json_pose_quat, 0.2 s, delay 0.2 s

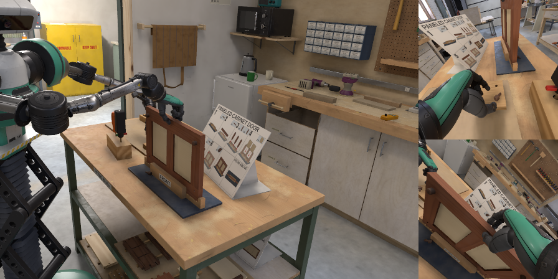R 549 173 280, 8 11 -99, 54 83 14, 12, tips 21 44 119, 23 73 125, 3 69 124, -10 40 66, -21 39 60. L 364 529 90, -11 -44 -89, -88 45 -12, 20, tips 15 -22 124, 15 -71 125, 6 -44 75, -10 -40 66, -21 -39 59. Base. Camera 829 -1026 700, -10 93 -37, 99 13 6
{"right": {"position": [0.549, 0.173, 0.280], "rotation": [0.025, 0.285, 0.956, 0.064], "gripper": 0.012, "thumb": [0.021, 0.044, 0.119], "index": [0.023, 0.073, 0.125], "middle": [0.003, 0.069, 0.124], "ring": [-0.010, 0.040, 0.066], "little": [-0.021, 0.039, 0.060]}, "left": {"position": [0.364, 0.529, 0.090], "rotation": [0.163, 0.495, -0.837, 0.167], "gripper": 0.020, "thumb": [0.015, -0.022, 0.124], "index": [0.015, -0.071, 0.125], "middle": [0.006, -0.044, 0.075], "ring": [-0.010, -0.040, 0.066], "little": [-0.021, -0.039, 0.059]}, "base": [0.000, 0.000, 0.000]}

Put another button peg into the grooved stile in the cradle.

{"right": {"position": [0.548, 0.173, 0.281], "rotation": [0.025, 0.286, 0.956, 0.064], "gripper": 0.000, "thumb": [0.022, 0.071, 0.102], "index": [0.021, 0.050, 0.118], "middle": [0.004, 0.051, 0.116], "little": [-0.021, 0.039, 0.059]}, "left": {"position": [0.364, 0.534, 0.087], "rotation": [0.197, 0.601, -0.747, 0.204], "thumb": [0.015, -0.023, 0.125], "middle": [0.006, -0.044, 0.074], "ring": [-0.010, -0.041, 0.066]}}
